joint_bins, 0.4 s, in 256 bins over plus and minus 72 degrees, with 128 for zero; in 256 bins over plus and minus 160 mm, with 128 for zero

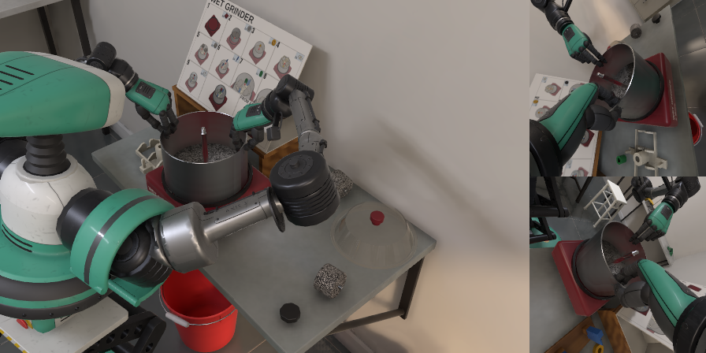R joints -48 135 61 93 146 -62 -84, 524 -100 218, 18 9 -98, -35 94 2, 0, tips 17 55 117, 25 65 128, 6 66 129, -10 43 56, -22 42 51. L joints 66 57 -36 129 84 -79 -14, 447 122 219, 20 6 -98, -32 95 -1, 0, tips 18 -56 117, 24 -67 128, 9 -67 128, -10 -43 56, -22 -42 51. Torso joints 172. Base. Camera -285 -747 1050, 60 45 -67, 60 -80 0

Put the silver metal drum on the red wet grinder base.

126 128 127 128 127 130 127 0 128 128 129 128 128 128 128 128 128 128 128 128 128 128 128 125 128 127 128 126 130 127 1 128 128 128 128 128 128 128 128 128 128 128 128 128 128 128 128 128 128 128
